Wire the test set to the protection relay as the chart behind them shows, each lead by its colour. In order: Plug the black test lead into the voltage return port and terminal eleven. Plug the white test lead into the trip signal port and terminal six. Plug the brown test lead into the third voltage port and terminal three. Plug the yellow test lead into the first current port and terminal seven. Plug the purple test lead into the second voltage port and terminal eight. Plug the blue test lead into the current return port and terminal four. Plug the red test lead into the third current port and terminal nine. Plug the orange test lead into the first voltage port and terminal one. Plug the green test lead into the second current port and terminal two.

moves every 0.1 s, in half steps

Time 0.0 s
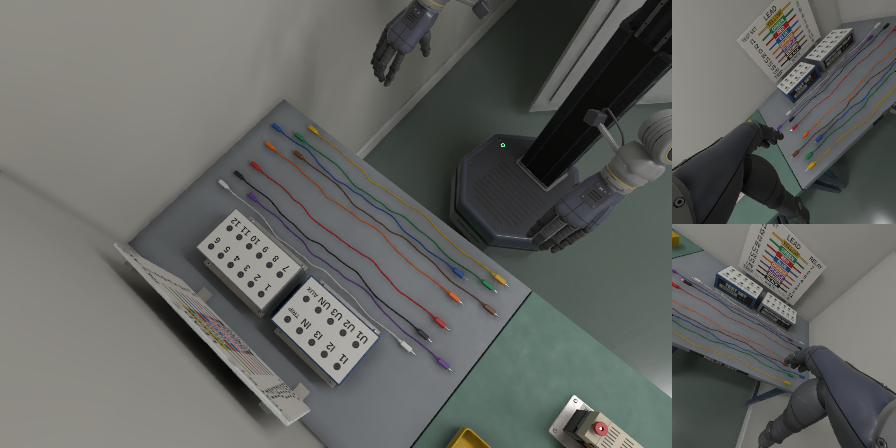C570 R528700414500600500421500439096t515488623i521606624m504606625r487607622l472604602e557696492 L598707326500600500579500561096t515512623i521394624m504394625r487393622l472396602e681699322

R502498501 L502498501
Lm500502500
Li498500500m500519499r500511501l500502501
Li496500500m500544485r500542494l502524507
Li495500500m501556462r502564467l506554496
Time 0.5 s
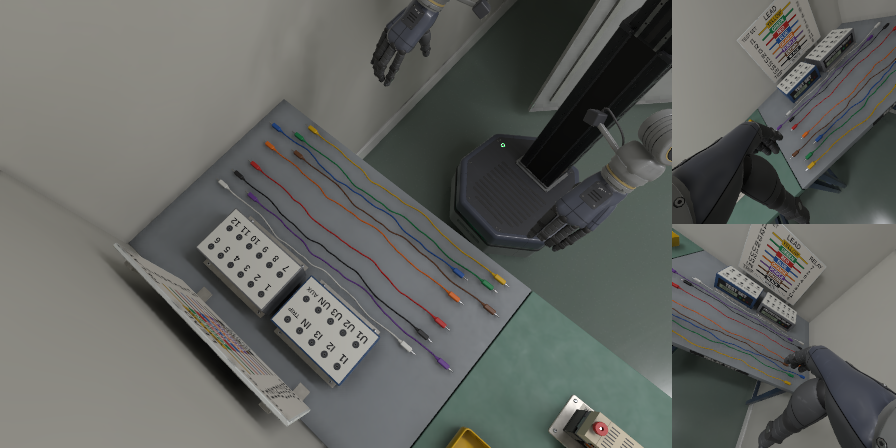C570 R528700414500600500421500439096t515488623i521606624m504606625r487607622l472604602e557696492 L598707326500600500579500561086t515512623i518395624m504427618r487421620l473410608e681699322

Lm502542456r503552448l507562468
Li498500500m502519468r502524453l504539454
Ll502512462
Lm501501494r500500493
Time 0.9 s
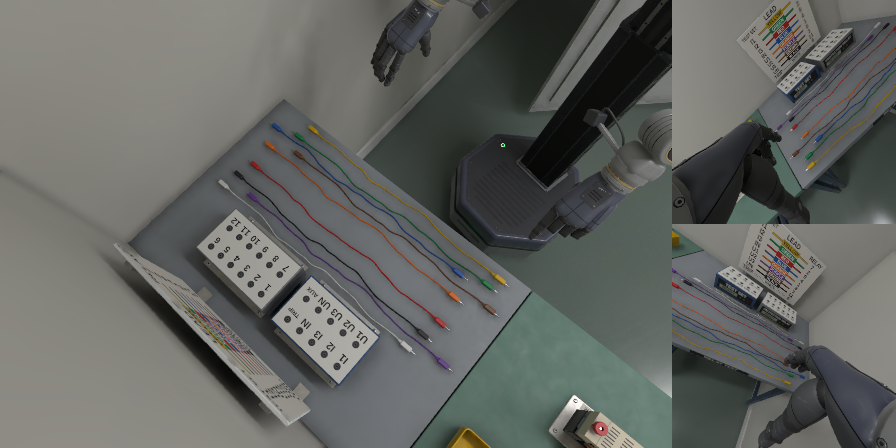C570 R528700414500600500421500439096t515488623i521606624m504606625r487607622l472604602e557696492 L598707326500600500579500561071t515512623i516395624m506457579r490460568l478461563e681699322

Lm500500495r500500498
Rm500498500 Lr500500498l500500498
Ri498500500m500481499r500489501l500498501
Ri496500500m500456485r500458494l502476507
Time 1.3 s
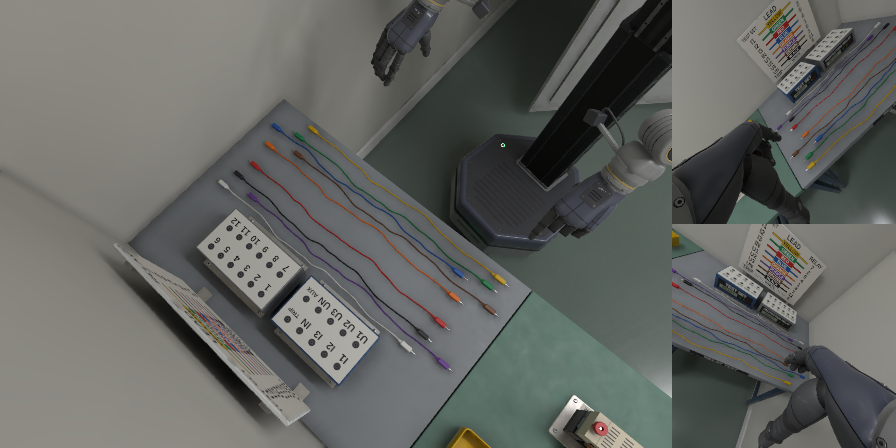C570 R528700414500600500421500439096t515488623i520606624m504595625r487600622l472603603e557696492 L598707326500600500579500561072t515512623i516395624m506457574r490460566l478461560e681699322

Ri495500500m502444462r502436467l506446496
Rm502458456r503448447l507438468
Ri498500500m502481468r502475456l504461454
Rl502488462
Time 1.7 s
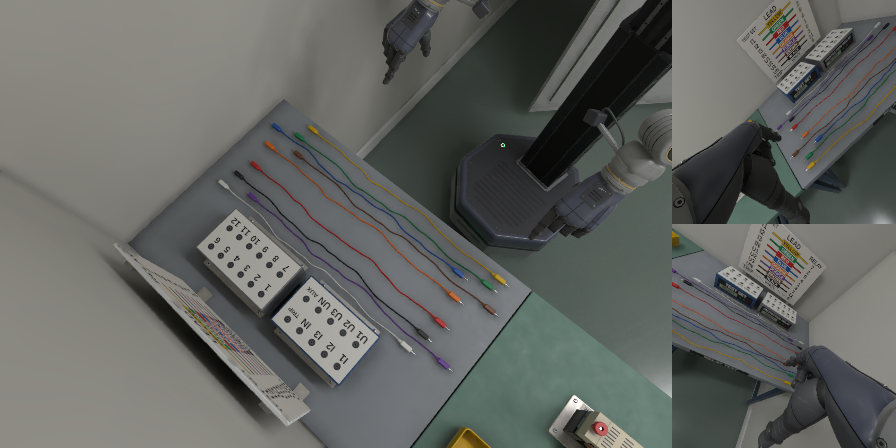C570 R528700414500600500421500439071t515488623i516604624m506544580r490539572l478538570e557696492 L598707326500600500579500561072t515512623i516395624m506457574r490460566l478461560e681699322

Rm500499494l500500484
Rm500500495r500501495l501500495
R502498499
R498492494497498505500
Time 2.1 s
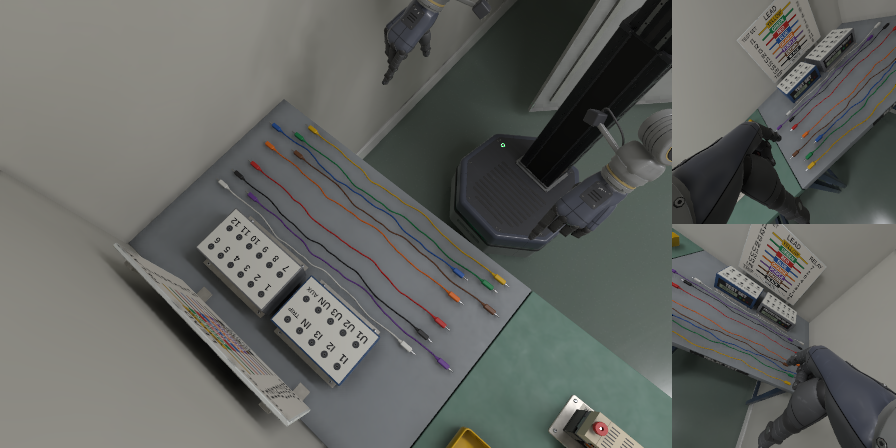C570 R528700413500600500421500439072t515488623i516605624m506544574r490540567l479538560e557696492 L598707326500600500579500561072t515512623i516395624m506457574r490460566l478461560e681699322

R492480484494496510500l500501499e498510478
R485468473492496517500e498518461
R478460464489494521500e499520451
R475450459488494526500e501524442
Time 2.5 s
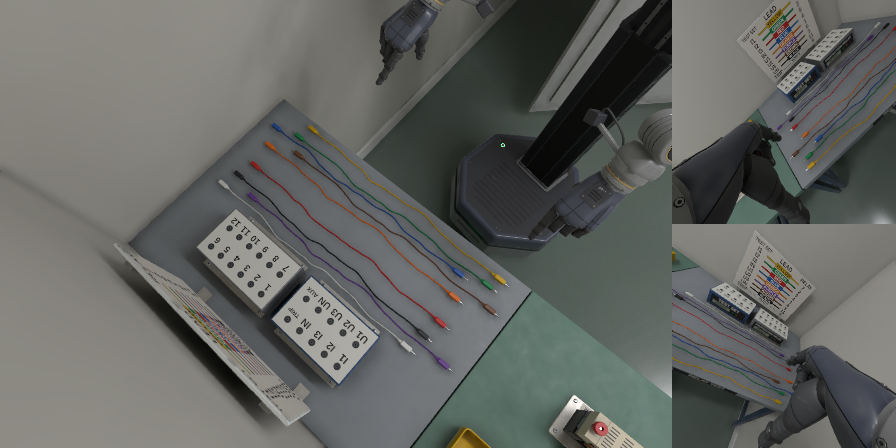C570 R523692407487599492425485436072t515488623i516605624m506544574r490540566l479539560e556699485 L598707326500600500579500561072t515512623i516395624m506457574r490460566l478461560e681699322

R470444458487496528500e507528430
R467444461485498531500e513532422
R465448468487502530500e520536418 L502500501
R463458477491506529500e529538414
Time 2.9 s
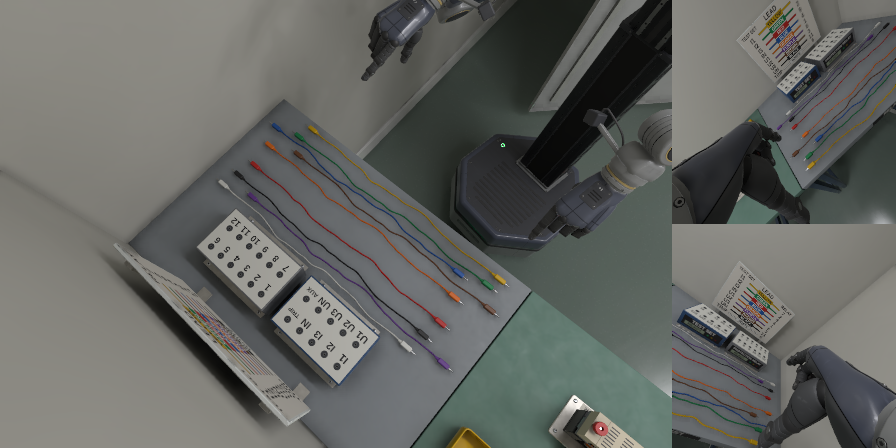C570 R514680398465592483431463438072t515488623i516605624m506544574r490540566l479539560e559706468 L598707326500600500579500561072t515512623i516395624m506457574r490460566l478461560e681699322

R461472485496510526500e539538411
R462494496504514522500e549538411
R464516505511516518500e559540416
R469538514518518514500e567538423
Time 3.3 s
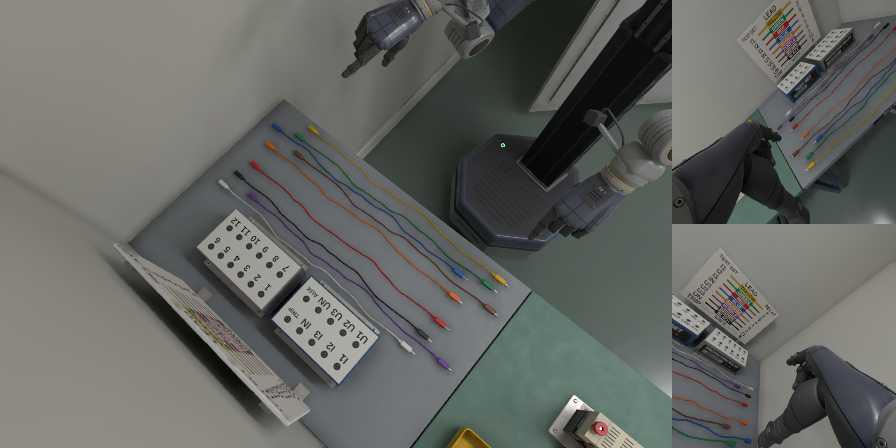C570 R505681397451587491431455443072t515488623i516605624m506544574r490540566l479539560e569714449 L598707326500600500579500561072t515512623i516395624m506457574r490460566l478461560e681699322

R475556521525518510500e571536432
R484572527533516506500e574532441
R495582530540514502500e574530452
R504586532543512499500e572526460
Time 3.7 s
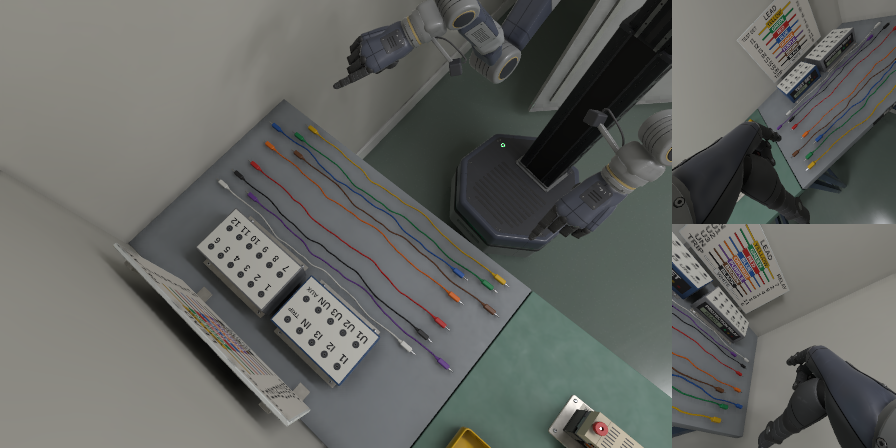C570 R502697404449584520426468441072t515488623i516605624m506544574r490540566l479539560e585721436 L598707326500600500579500561072t515512623i516395624m506457574r490460566l478461560e681699322

R509582535545510497500e567522470
R513574536545506497500e558518479
R517566533540504496500e552514484
R518554528534502495500e543512491
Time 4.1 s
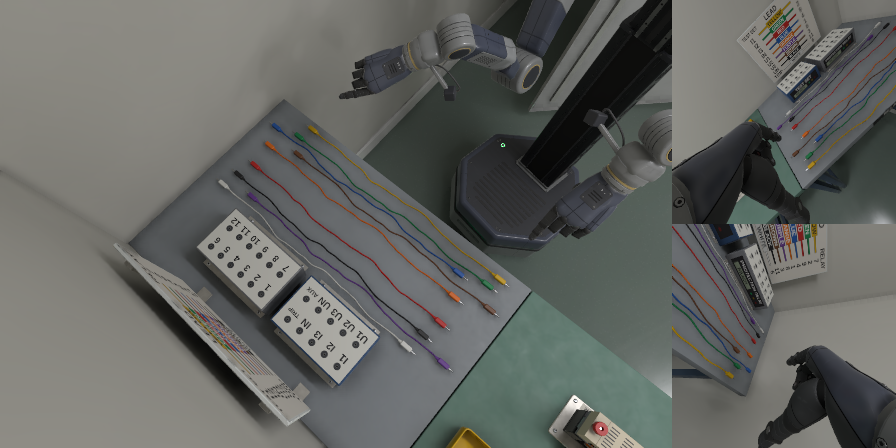C570 R505713412453575547422490438072t515488623i516605624m506544574r490540566l479539560e599726431 L598707326500600500579500561072t515512623i516395624m506457574r490460566l478461560e681699322

R514538523528500497500e531508494
R511526518522500498500e521504494
R507514511512502499500e512502497
hold
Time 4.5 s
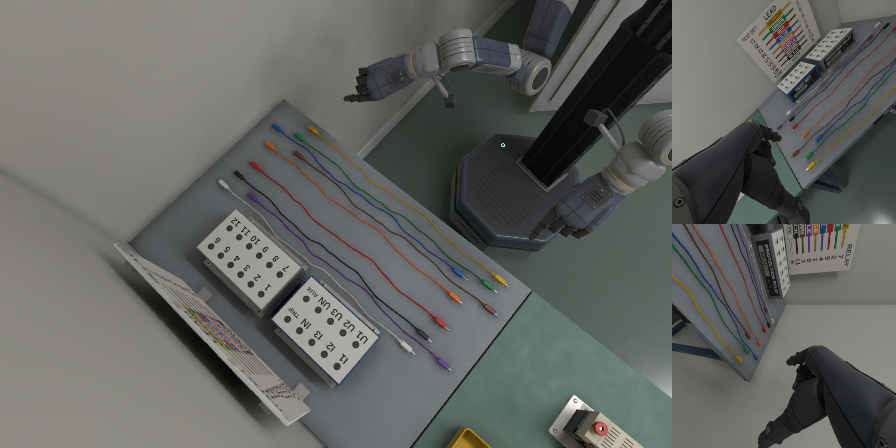C570 R506718415454568557422500437072t515488623i516605624m506544574r490540566l479539560e605727430 L598707326500600500579500561072t515512623i516395624m506457574r490460566l478461560e681699322

R501500502500500500500
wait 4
R503498503
R503498505
hold
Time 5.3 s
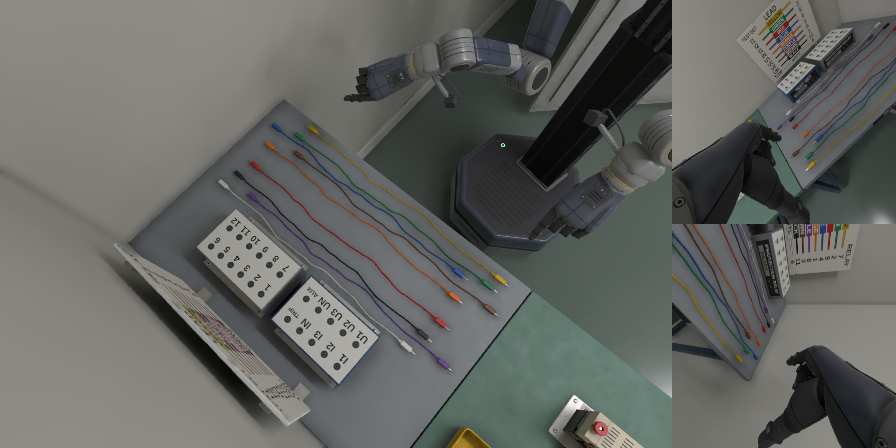C570 R507718416454568557422500437072t515488623i516605624m506544574r490540566l479539560e605728430 L598707326500600500579500561072t515512623i516395624m506457574r490460566l478461560e681699322

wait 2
L501498502
L494492502497502503500
L485480500494502508500e485504504
L477468498490504511500e475508507
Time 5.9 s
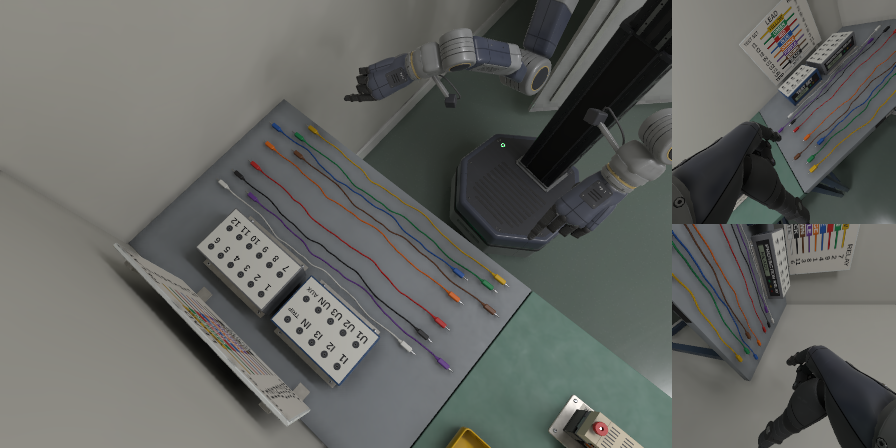C570 R507718416454568557422500437072t515488623i516605624m506544574r490540566l479539560e605728430 L596705325497600498579503561072t515512623i516395624m506457574r490460566l478461560e680699322

L468458496487506514500e466512511
L459446494484506519500e460510513
L457436493481504522500e451512517
L456428491479504522500e444516523
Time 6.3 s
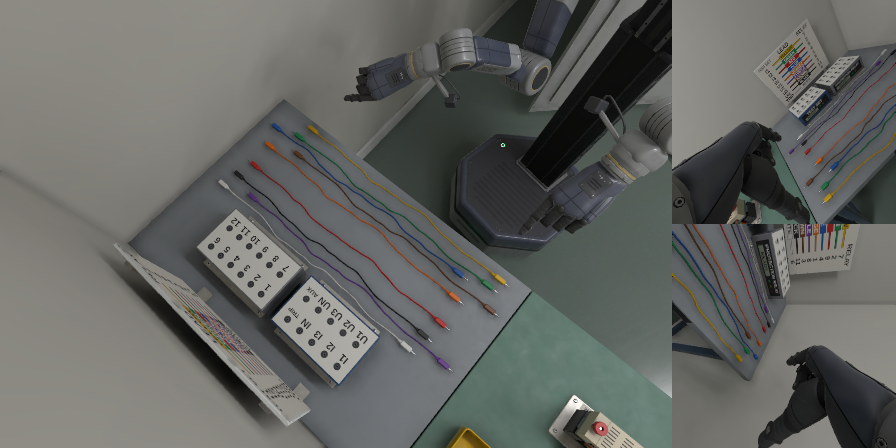C570 R507718416454568557422500437072t515488623i516605624m506544574r490540566l479539560e605728430 L588695323486598489581518557072t515512623i516395624m506457574r490460566l478461560e671701325

L458422488477502524500e440518530
L461418485476500525500e435520538
L468422481475496523500e433522544
L477430475476492521500e433522551
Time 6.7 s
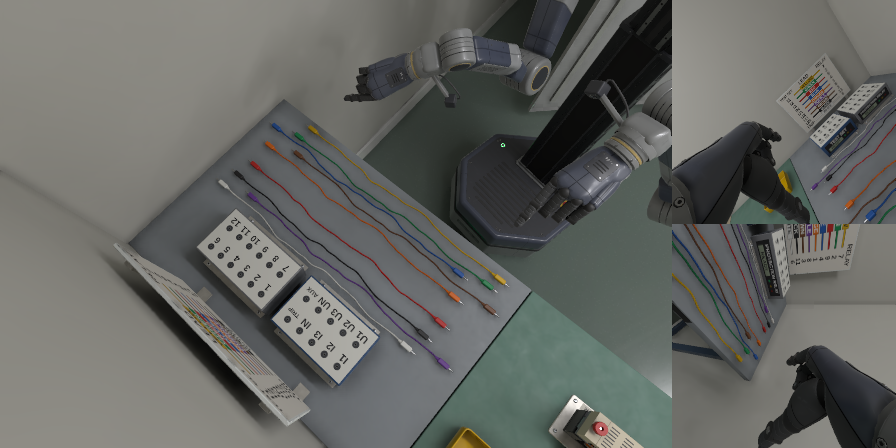C570 R507718416454568557422500437072t515488623i516605624m506544574r490540566l479539560e605728430 L577676318467590470575544550072t515512623i516394624m506457574r490460566l478461560e657705333

L484440471480490518500e433522559
L493456467482486511500e435522569
L501476465483482505500e441522575
L507498463487480497500e445522581
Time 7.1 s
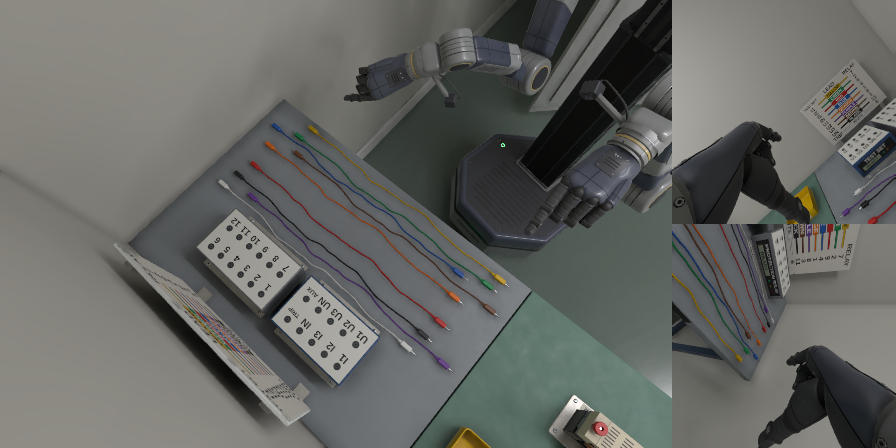C570 R507718416454568557422500437072t515488623i516605624m506544574r490540566l479539560e605727430 L575666310464582455565557550072t515512623i516394624m506457574r490460566l478461560e642709347

L511520464489478490500e451520583
L515542469491478482500e461520587
L519560477495480474500e467518589
L519576485498482469500e474516590
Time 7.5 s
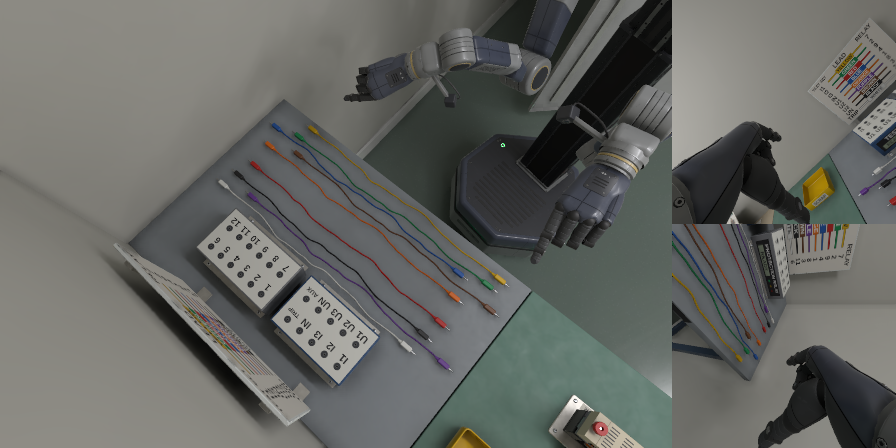C570 R507718416454568557422500437072t515488623i516605624m506544574r490540566l479539560e605727430 L579675302482583447564551557072t515512623i516394624m506457574r490460566l478461560e633713366

L519584495497484466500e482516588
L519588503498488461500e489514584
L521588511500490461500e495510578
L521586517500492461500e502510572
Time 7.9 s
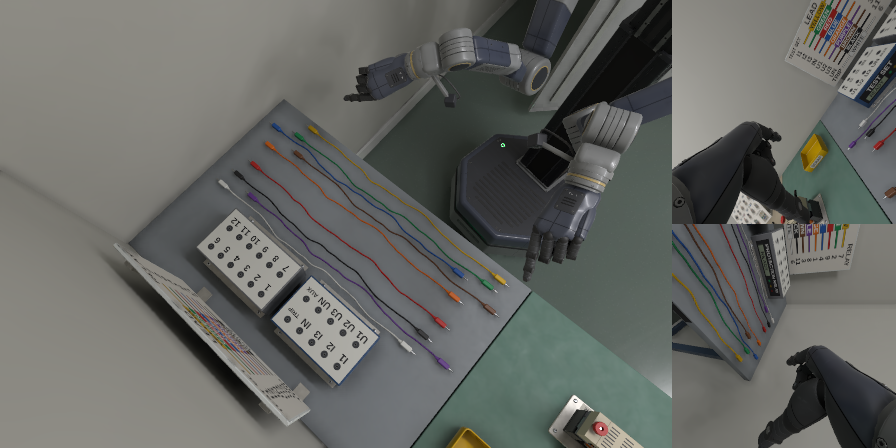C570 R507718416454568557422500437072t515488623i516605624m506544574r490540566l479539560e605728430 L583692302507584446570535563072t515512623i516394624m506457574r490460566l478461560e630716385

L520580522498496461500e505508565
L521572524498498461500e507506558
L521562524497500466500e509506549
L518550520496502470500e509504541
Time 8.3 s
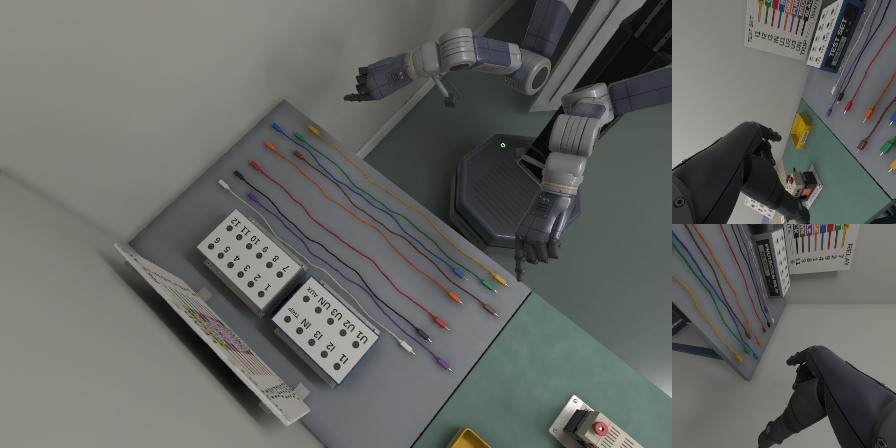C570 R506718416454568557422500437072t515488623i516605624m506544574r490540566l479539560e605728430 L589711307535576445576512564072t515512623i516394624m506457574r490460566l478461560e632718398

L515540519498502476500e506502531
L512530515499502482500e504500524
L511522510498502486500e504500514
L507510504500500492500e502500506
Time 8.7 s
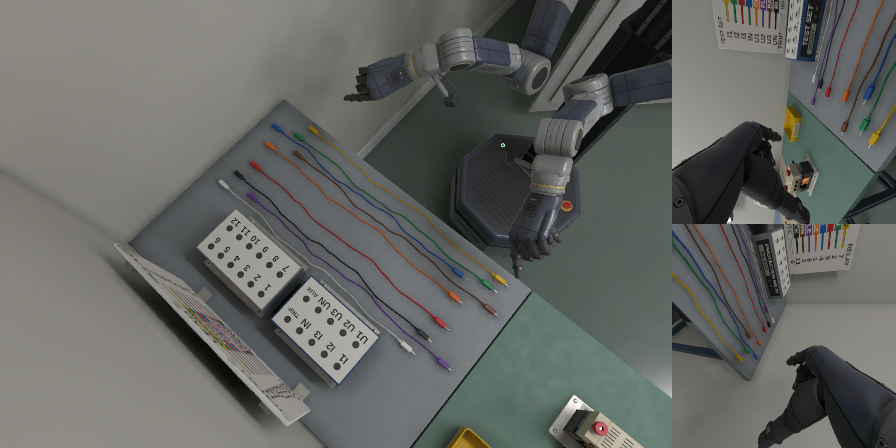C570 R506718416454568557422500437072t515488623i516605624m506544574r490540566l479539560e605728430 L592718310545569443578501563072t515512623i516394624m506457574r490460566l478461560e634719404

Le498498501
L502498501500500500500
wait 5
L504498501
hold
